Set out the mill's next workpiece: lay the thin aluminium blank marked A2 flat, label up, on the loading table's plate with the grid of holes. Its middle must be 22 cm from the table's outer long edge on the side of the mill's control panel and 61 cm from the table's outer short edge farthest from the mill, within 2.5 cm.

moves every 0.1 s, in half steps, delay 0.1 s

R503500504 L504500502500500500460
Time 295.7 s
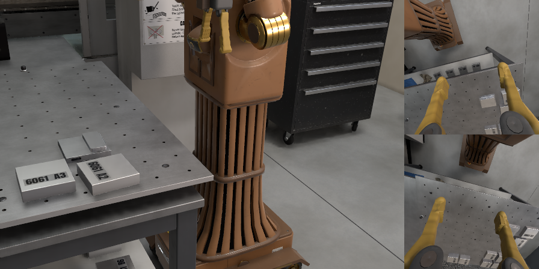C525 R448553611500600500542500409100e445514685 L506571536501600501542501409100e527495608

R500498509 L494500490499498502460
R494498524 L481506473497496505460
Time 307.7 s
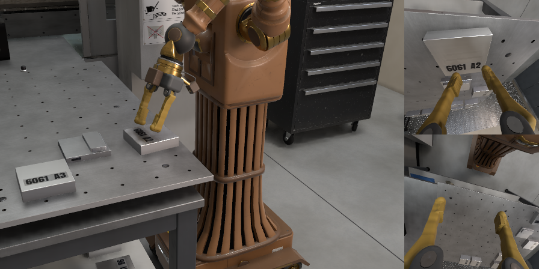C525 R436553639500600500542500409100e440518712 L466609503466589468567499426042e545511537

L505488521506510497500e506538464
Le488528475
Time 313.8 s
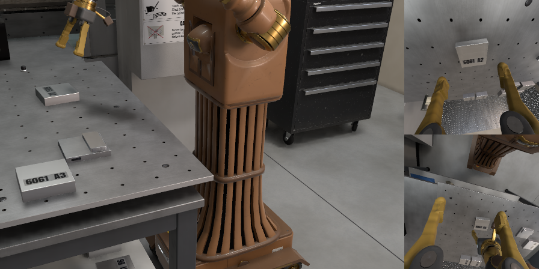C525 R436553639500600500542500409100e440519712 L401590588466590471564500423099e491519577

hold
hold
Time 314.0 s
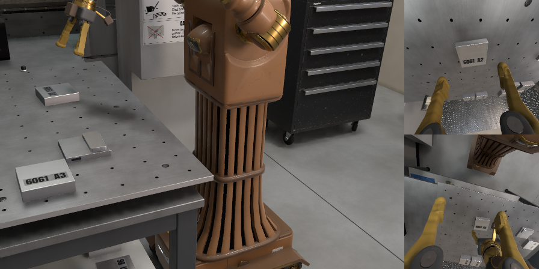C525 R436553639500600500542500409100e440518712 L401589588466590471564500423099e491519577

hold
hold
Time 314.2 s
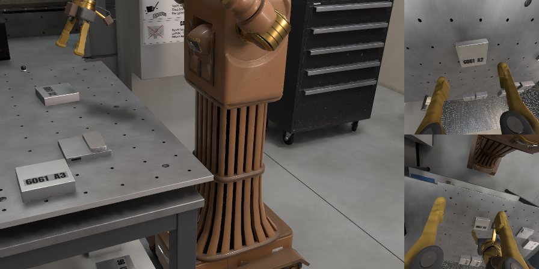C525 R436553639500600500542500409100e440518712 L401589588466590471564500423099e491519577

hold
hold
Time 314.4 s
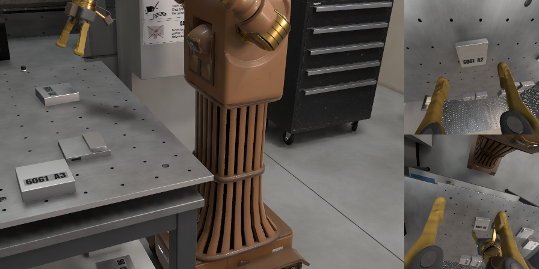C525 R436553639500600500542500409100e440518712 L401589588466590471564500423099e491519577

hold
hold
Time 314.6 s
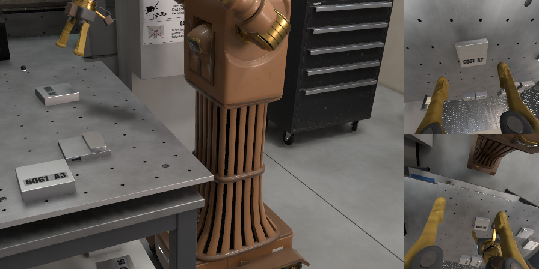C525 R436553639500600500542500409100e440518712 L401589588466590471564500423099e491519577

done
